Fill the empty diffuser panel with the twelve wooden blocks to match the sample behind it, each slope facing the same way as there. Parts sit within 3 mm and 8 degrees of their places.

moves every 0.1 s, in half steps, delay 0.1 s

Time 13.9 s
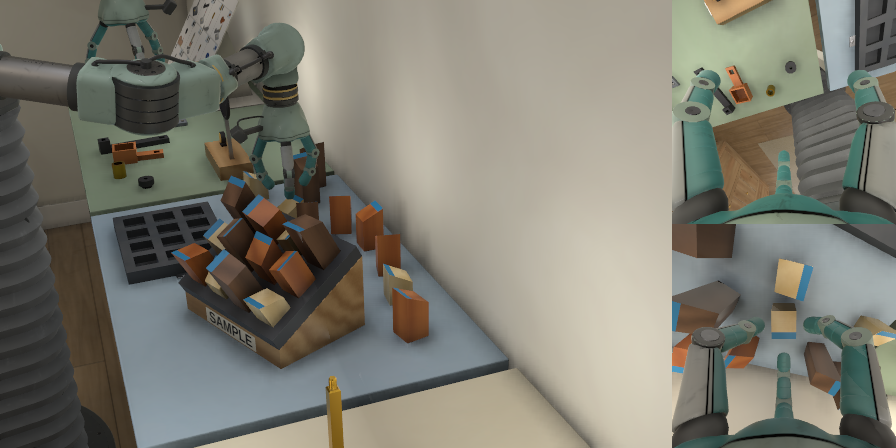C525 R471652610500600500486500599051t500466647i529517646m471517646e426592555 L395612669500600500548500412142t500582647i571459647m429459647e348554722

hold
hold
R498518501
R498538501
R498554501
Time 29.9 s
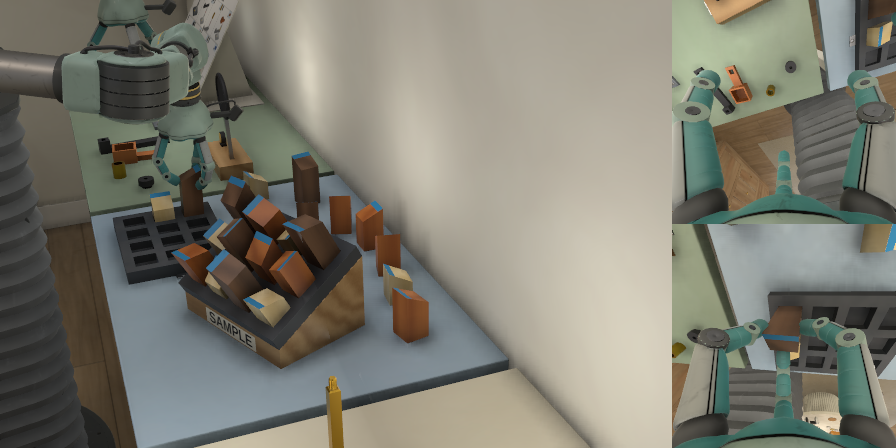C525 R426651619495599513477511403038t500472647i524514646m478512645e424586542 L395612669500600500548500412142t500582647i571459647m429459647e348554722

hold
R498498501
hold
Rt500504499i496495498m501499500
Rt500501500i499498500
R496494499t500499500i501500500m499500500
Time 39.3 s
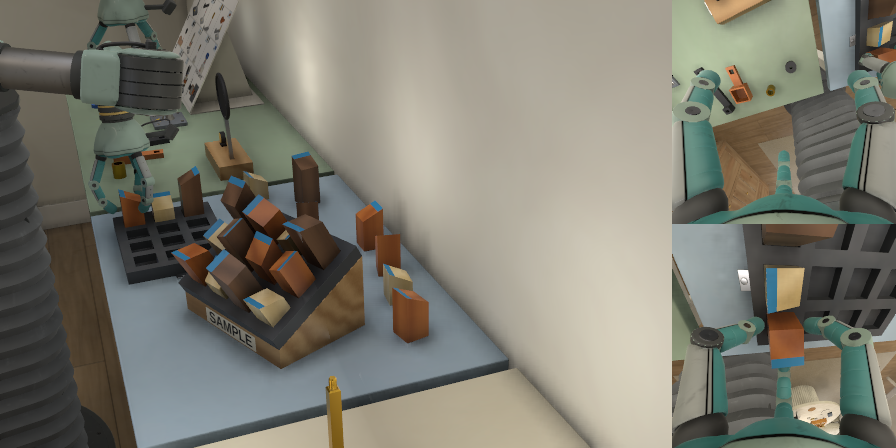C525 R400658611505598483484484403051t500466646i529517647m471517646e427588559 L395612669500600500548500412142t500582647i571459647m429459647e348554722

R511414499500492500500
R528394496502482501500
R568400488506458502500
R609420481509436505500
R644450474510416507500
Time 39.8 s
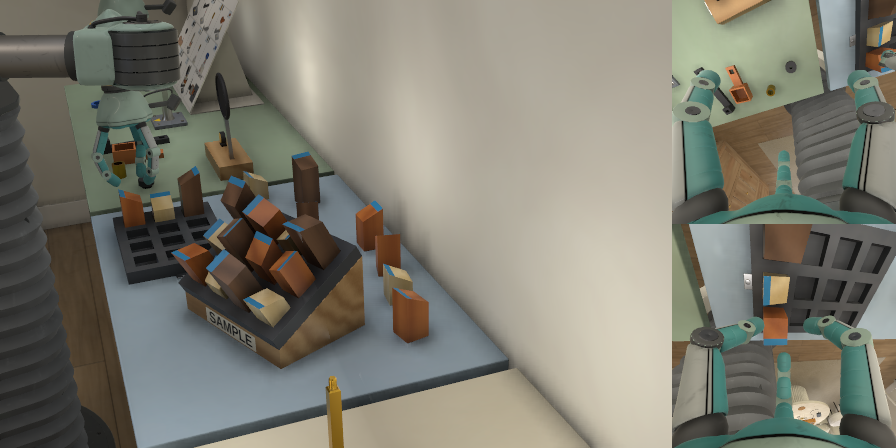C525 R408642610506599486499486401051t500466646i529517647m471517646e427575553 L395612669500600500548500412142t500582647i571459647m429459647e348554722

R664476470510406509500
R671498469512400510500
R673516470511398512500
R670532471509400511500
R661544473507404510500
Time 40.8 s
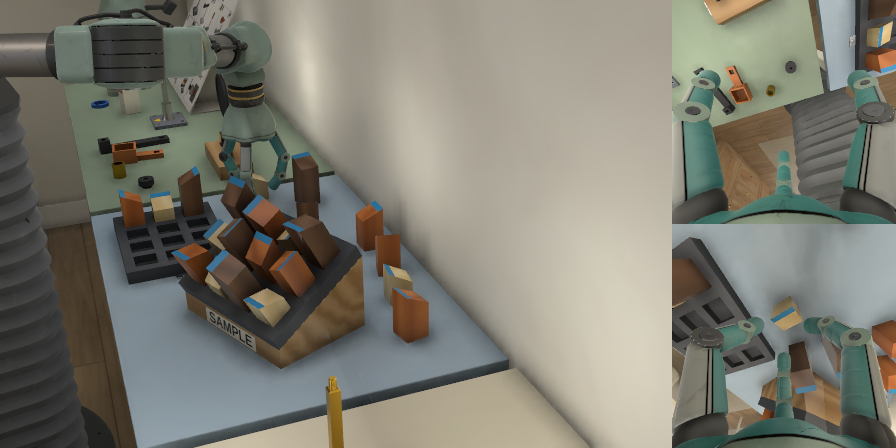C525 R457650603500600500583500444051t500466646i529517647m471517646e425573542 L395612669500600500548500412142t500582647i571459647m429459647e348554722

R500510500
R498502499500500500500
hold
hold
hold
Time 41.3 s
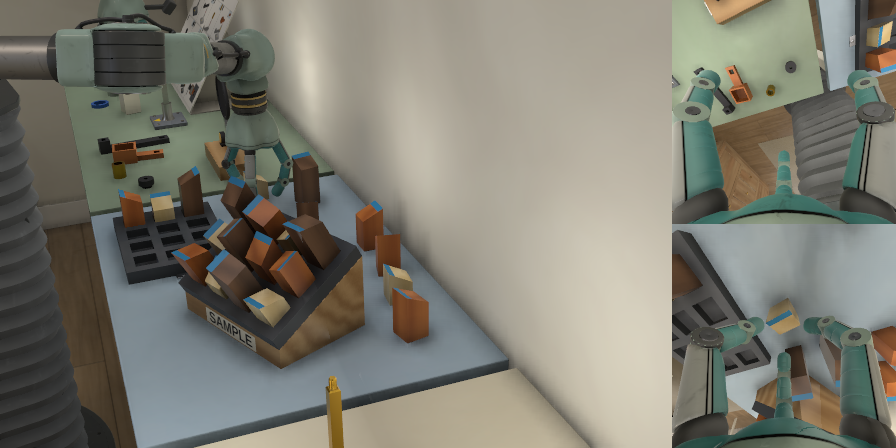C525 R458652603500600500584500445051t500466646i529517647m471517646e425575543 L395612669500600500548500412142t500582647i571459647m429459647e348554722

R495518503
R495540503
R495554503
R498556501t500503500i497497500m503498500
R498544501t500504500i496497500
R498532501t500504500i496497500
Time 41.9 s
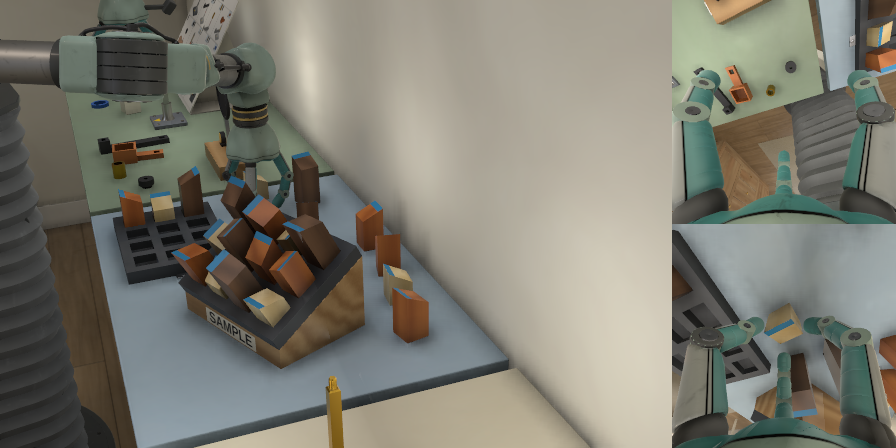C525 R458660603500600500584500445048t500467646i528516647m472516646e425580544 L395612669500600500548500412142t500582647i571459647m429459647e348554722

Rt500504500i496498500m503498500
Rt500504500i496498500m503498500
Rt500504500
Rt500501500i498499499
Rt500504498i494497497m506496497
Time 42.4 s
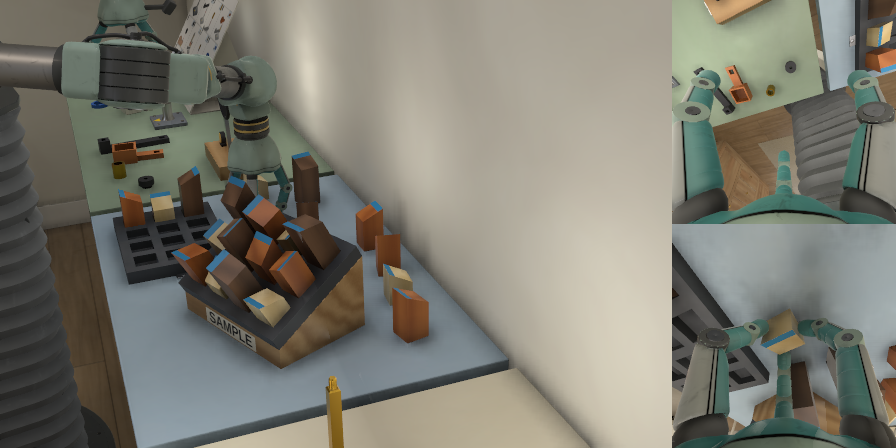C525 R458663603500600500584500445039t500472647i523513647m475515646e425581545 L395612669500600500548500412142t500582647i571459647m429459647e348554722

Ri495497498m505497498
R496496499m506497499
R490478499500506500500t500505499m505496499
R480458498498516499500i495497499m506495498
R453436497496542501500t500505499
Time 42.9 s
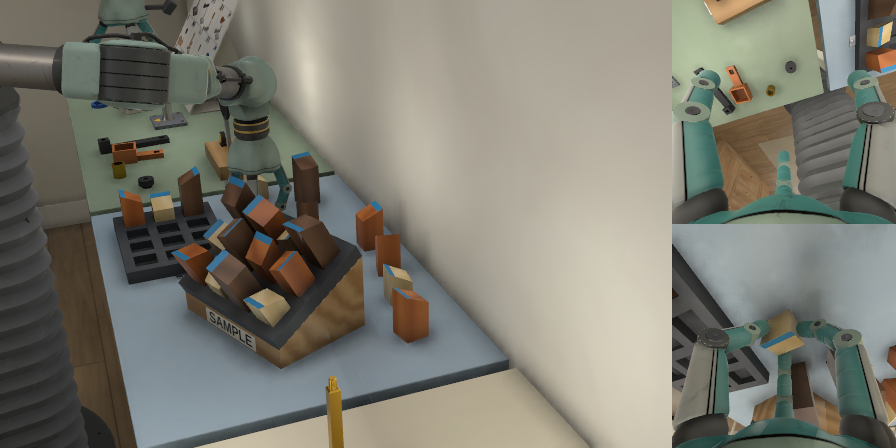C525 R457662603500600500583500444037t500472646i521512646m476515646e425580544 L395612669500600500548500412142t500582647i571459647m429459647e348554722

R422426497493570504500i496498499m505495498
R398428494492594506500t500504499i498499499m504496498
R382438491489610509500
R374450489490618512500
R370462488492622512500t500505499i497498499m505495498
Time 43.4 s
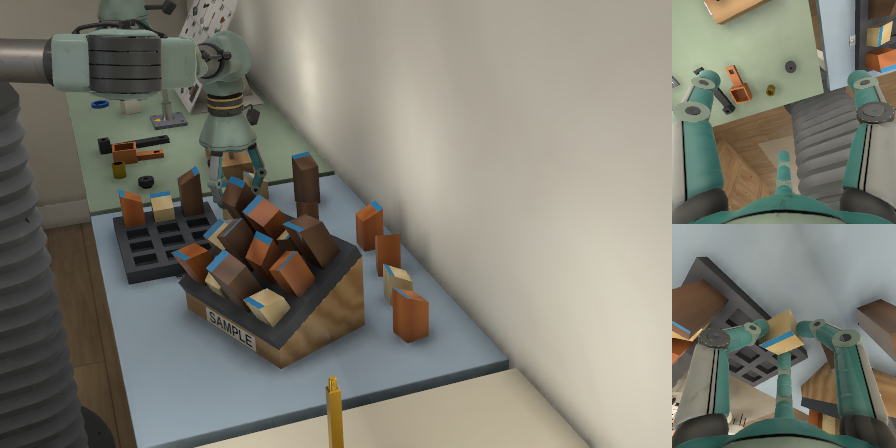C525 R445651602497600497554499416037t500472646i521512646m476514646e424576539 L395612669500600500548500412142t500582647i571459647m429459647e348554722

R368472488494624513500t500505498i496498498
R366482487496626515500t500506498m506494498
R366494487498626516500
R372502489499622516500
R393512490501600513500
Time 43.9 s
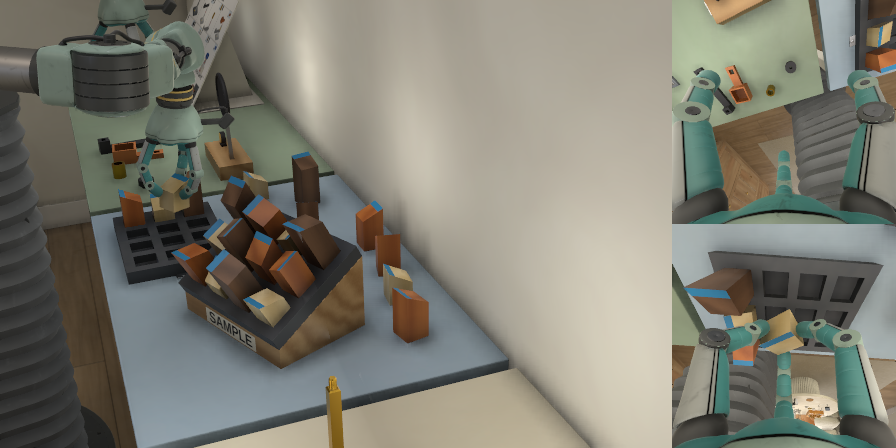C525 R421647599487599500478497402036t500473646i520512646m476514646e421579530 L395612669500600500548500412142t500582647i571459647m429459647e348554722

R419520494501576511500
R449530496500546506500
R473536499t500505499i498498500m505494498
R487536501t500504499i499499500m504495498
R496528501
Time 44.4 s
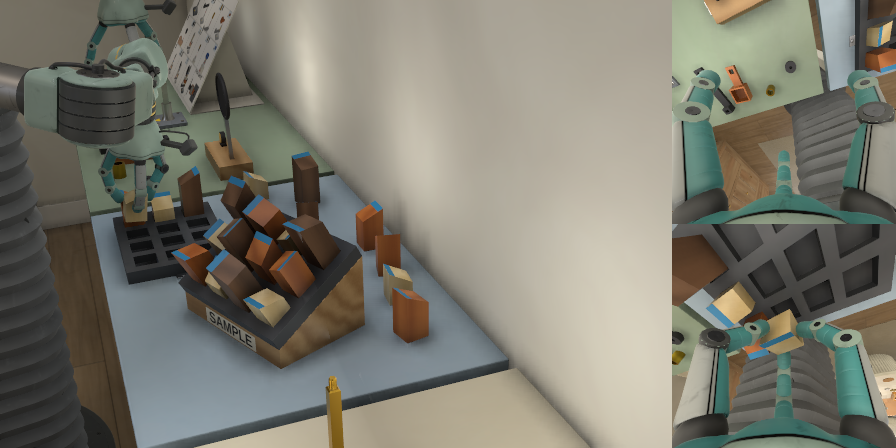C525 R406651598483598508436495424036t500473646i521512646m476514646e417586524 L395612669500600500548500412142t500582647i571459647m429459647e348554722

hold
R496508499
hold
hold
hold
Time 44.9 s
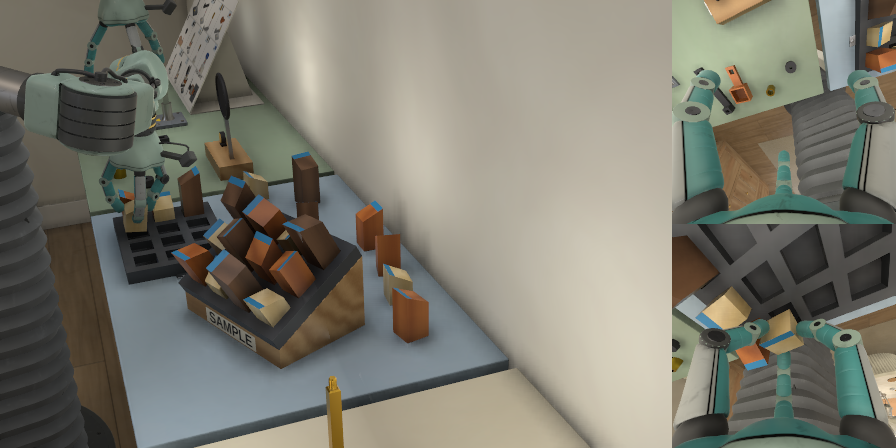C525 R405655598482598508435494425037t500472647i521512646m476514646e417589524 L395612669500600500548500412142t500582647i571459647m429459647e348554722

hold
R498506499504500499500
R501514496507500498500
R506516493
R508512492
R505506495500500494500
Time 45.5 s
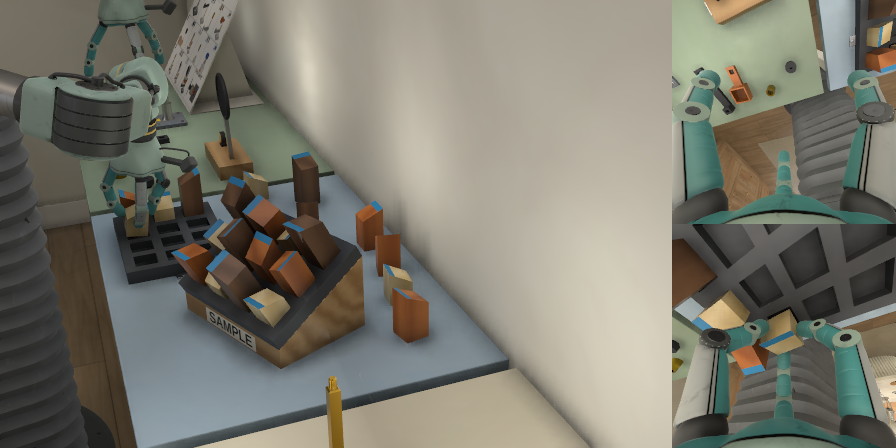C525 R406657597483598511435497424037t500472647i521512646m476514646e416589522 L395612669500600500548500412142t500582647i571459647m429459647e348554722

R498506501493500488500
R486512506486500475500
R480520511482500468500t500504499i499499500m504496499
R483518510485500471500t500501500i499500500m501499500
R488510507t500499500i501501500m499500500
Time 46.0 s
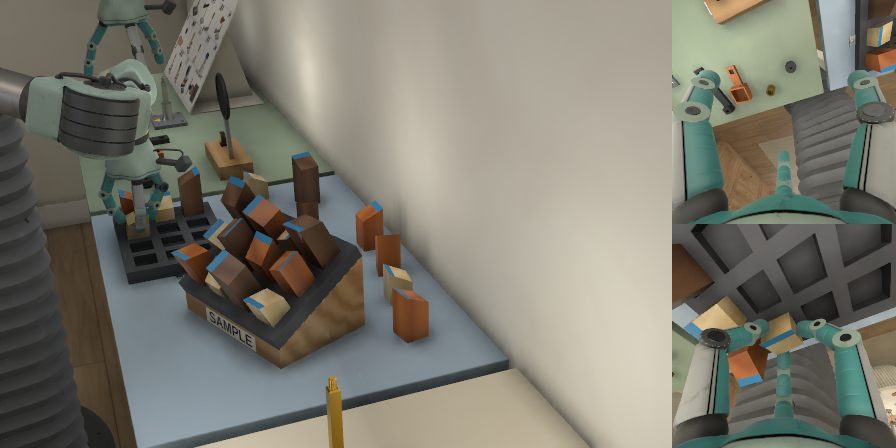C525 R405660597494600505434500424037t500472647i521512646m475514646e417590525 L395612669500600500548500412142t500582647i571459647m429459647e348554722

Rt500498500i502501500m498501500
Rt500496500i504502500m497501500
Rt500496500i504502500m496502500
Rt500496500i506503500
Rm499501500
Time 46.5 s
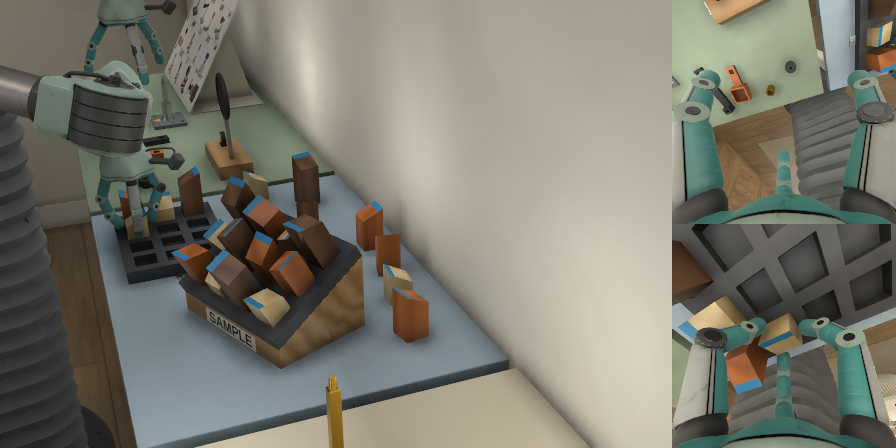C525 R405661598500600503434502425046t500468647i524514646m472516647e419591529 L395612669500600500548500412142t500582647i571459647m429459647e348554722

hold
hold
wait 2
R500474500
R509450498500506500500
R545426496502522499500
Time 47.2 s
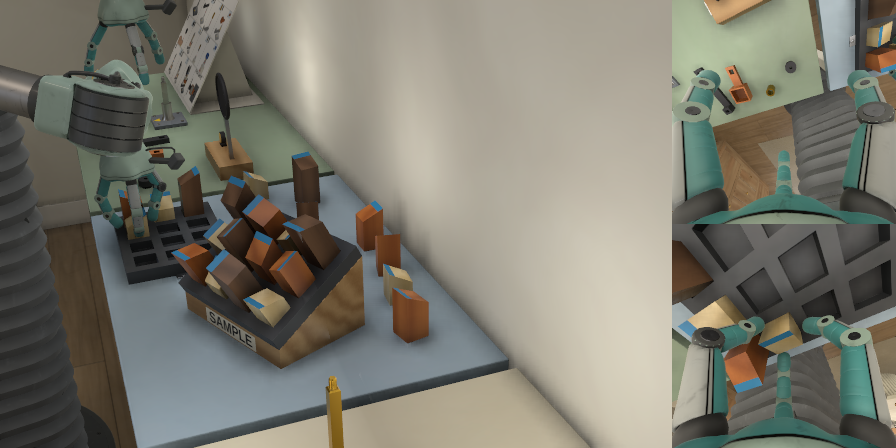C525 R405660598500600502434502425050t500466647i528516646m471516647e419591529 L395612669500600500548500412142t500582647i571459647m429459647e348554722

R588416490506540500500
R631426485508560500500
R659440481510572501500
R676454479512580501500
R683464477513584499500
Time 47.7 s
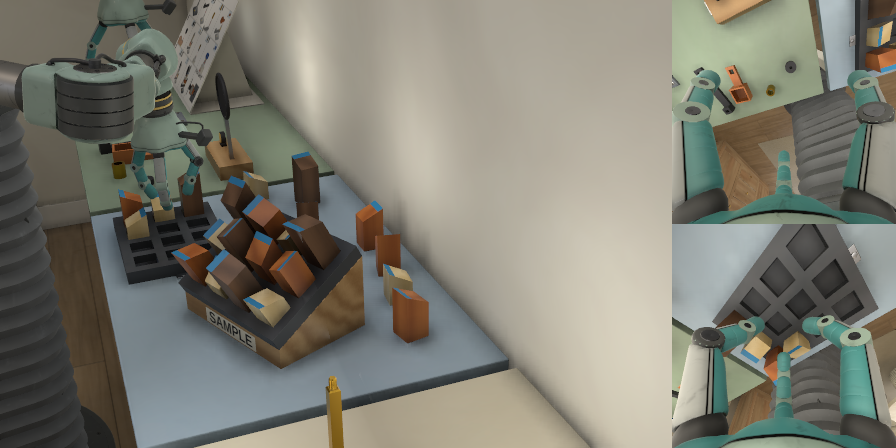C525 R428647596501600507412504452050t500466647i528516646m471516647e417584523 L395612669500600500548500412142t500582647i571459647m429459647e348554722

R686468476513586497500
R686472476512586495500
R686472476510586493500
R685474478510586493500
R685474478509586490500
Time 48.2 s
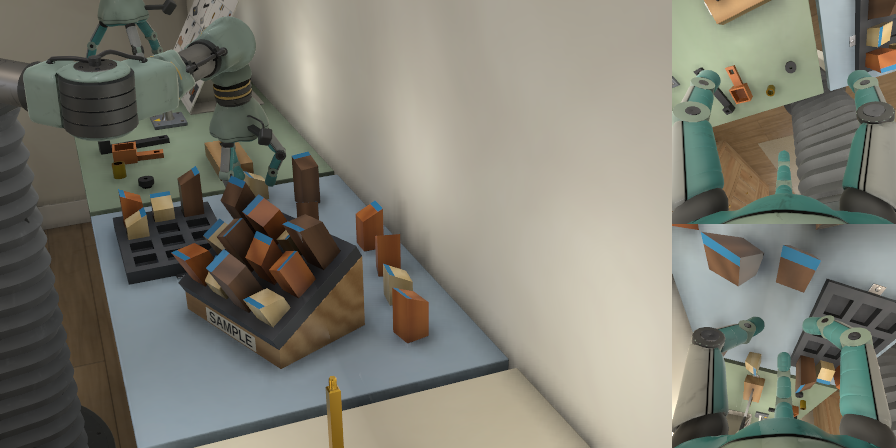C525 R463642592508599512400507506050t500466647i528516646m471516647e419583526 L395612669500600500548500412142t500582647i571459647m429459647e348554722

R683476479509586490500
R672482480507580490500
R661488483505576489500
R637502485503564488500
R607520489501550490500
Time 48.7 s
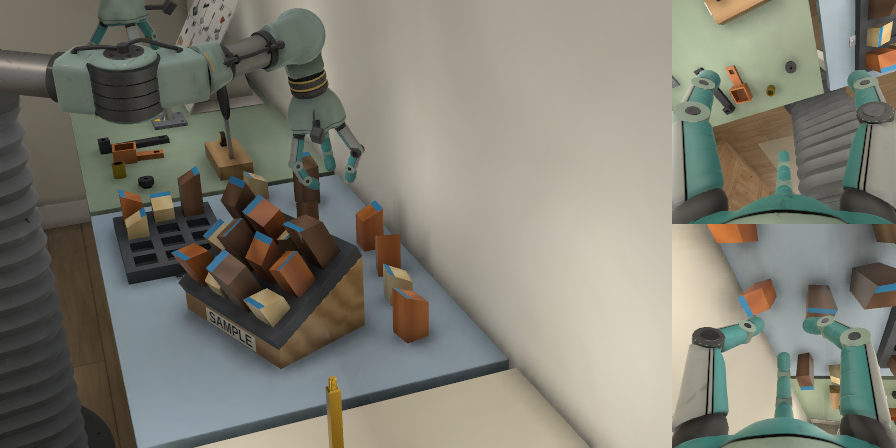C525 R493639589518598512414510551050t500466647i528516646m471516647e424583540 L395612669500600500548500412142t500582647i571459647m429459647e348554722

R569532492500534494500
R536536498499520496500
R513528499
hold
hold
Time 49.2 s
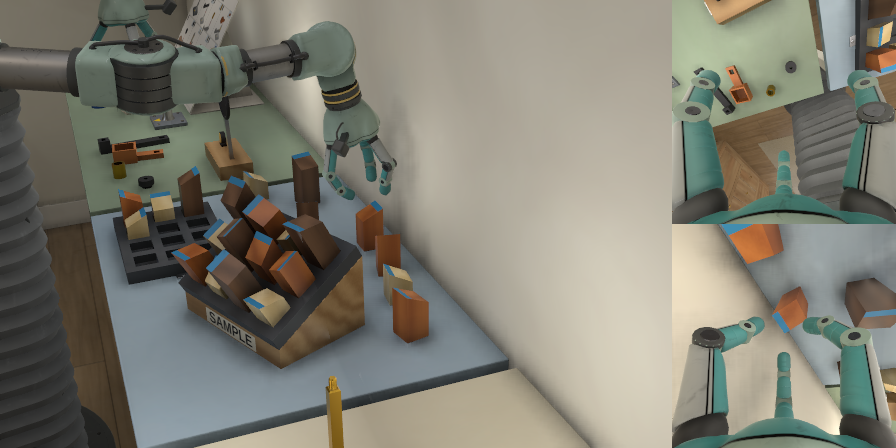C525 R506645588522597508426511566050t500466647i528516646m471516647e427585555 L395612669500600500548500412142t500582647i571459647m429459647e348554722

hold
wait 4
R493496502
hold
hold
hold
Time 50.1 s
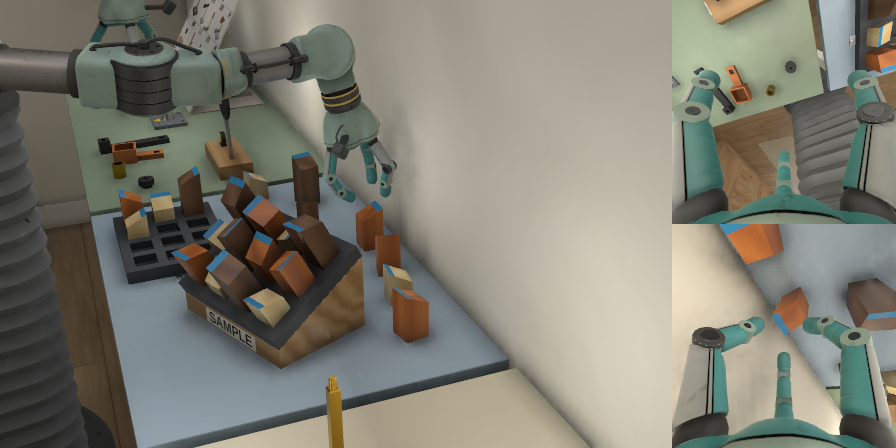C525 R505645588523597508426512566050t500466647i528516646m471516647e427586555 L395612669500600500548500412142t500582647i571459647m429459647e348554722

R494518498
R494540498
R494556498
R494558500t500505500i497498501m504498500
R496546501t500506500i496498501m505497500
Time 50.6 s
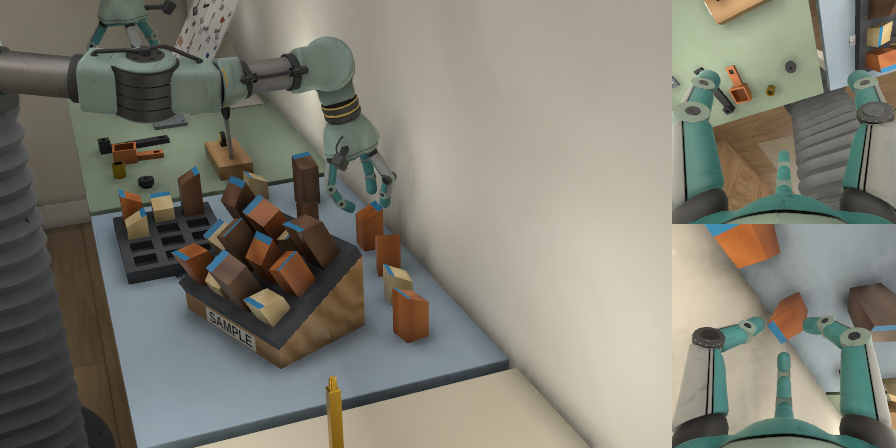C525 R505652588523597508426512566049t500467647i528516646m472516647e426589556 L395612669500600500548500412142t500582647i571459647m429459647e348554722

R494532500i496498500
R496516501m502499500
Rt500504498i495497498m505497498
Rt500506498i493496497m507496497
R494498500
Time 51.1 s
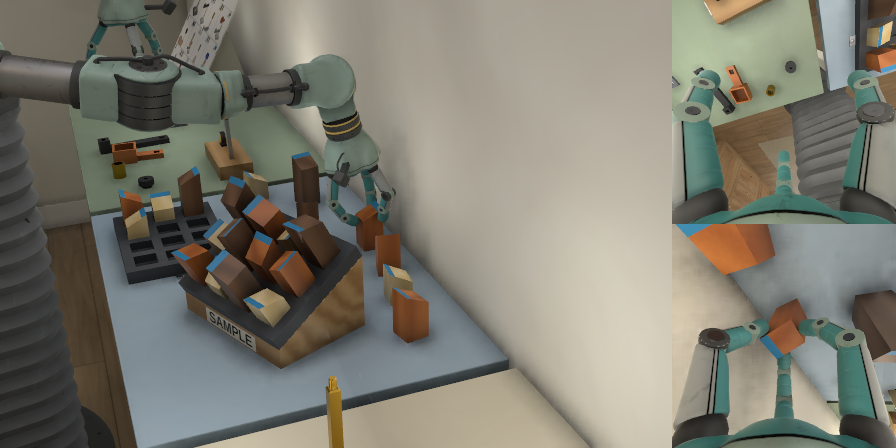C525 R505656588523597508426512566039t500472646i523513646m476514647e426592557 L395612669500600500548500412142t500582647i571459647m429459647e348554722

Rt500506498m507495497
Rm506495498
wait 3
R496474501
R496446501
R496402501
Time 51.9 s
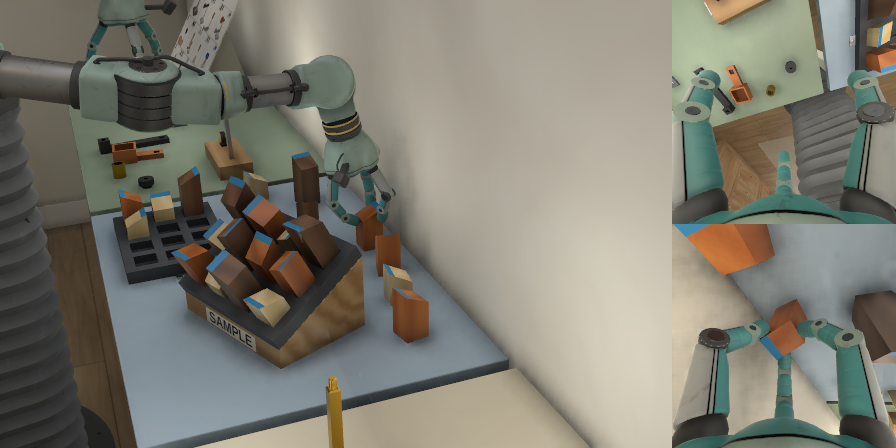C525 R505657588523597508426512566037t500473646i522513645m477514646e426592557 L395612669500600500548500412142t500582647i571459647m429459647e348554722

R489372501501496498500
R471370515502484499500m505494498
R444392528502466499500
R409432549507442498500
R378468565509422498500
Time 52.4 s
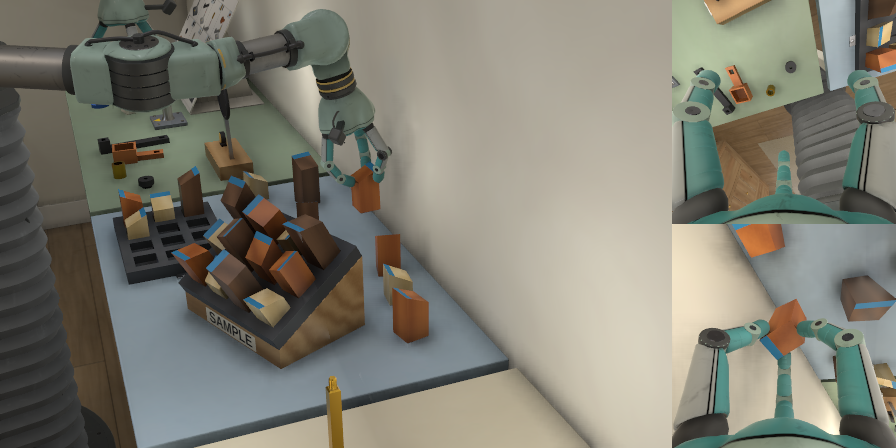C525 R502636590523597511421512560037t500473646i522513645m476514646e426581547 L395612669500600500548500412142t500582647i571459647m429459647e348554722

R356496574511408499500
R344514574512400501500
R336522564513398504500
R331526552513396504500
R328526536513396506500
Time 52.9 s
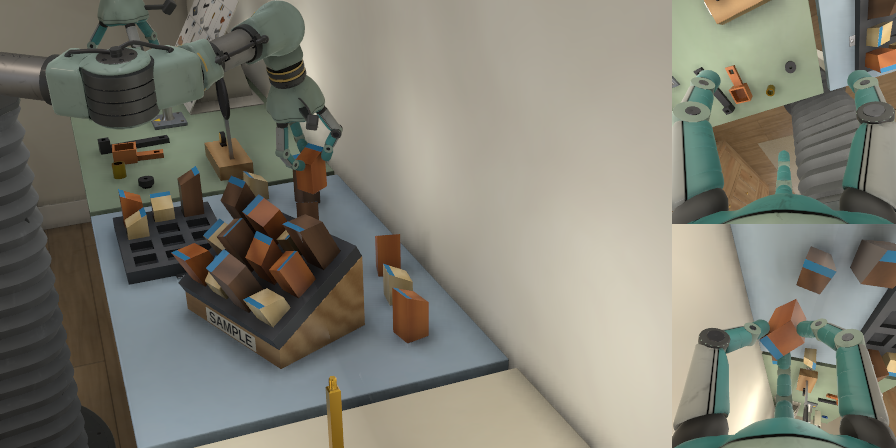C525 R478635601514596526401511513037t500473646i522513645m476514646e422584535 L395612669500600500548500412142t500582647i571459647m429459647e348554722

R326528521512396508500
R325526509512396510500i496498499m506493497
R332526500511400512500
R355522498509416511500
R387518497506434508500
